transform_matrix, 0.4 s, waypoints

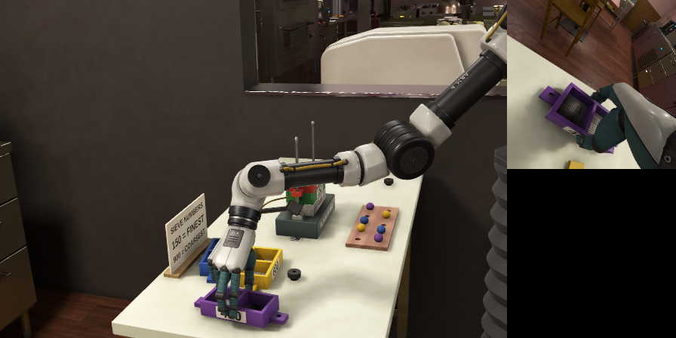R 586 -304 793, 0 0 -100, 74 68 0, 67, tips 16 11 125, 23 94 127, 6 92 125, -10 41 59, -21 40 54. Base. Camera 921 629 1375, -36 -88 -31, -92 39 -5
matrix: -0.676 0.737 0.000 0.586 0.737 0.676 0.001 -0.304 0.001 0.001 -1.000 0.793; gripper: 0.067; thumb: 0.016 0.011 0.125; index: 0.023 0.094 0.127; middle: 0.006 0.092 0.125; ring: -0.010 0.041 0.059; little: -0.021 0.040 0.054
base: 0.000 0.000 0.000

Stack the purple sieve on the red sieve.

matrix: -0.540 0.841 0.001 0.581 0.841 0.540 0.000 -0.344 -0.001 0.001 -1.000 0.862; gripper: 0.052; thumb: 0.017 0.042 0.118; index: 0.023 0.084 0.128; middle: 0.006 0.072 0.122; ring: -0.010 0.042 0.057; little: -0.021 0.041 0.051
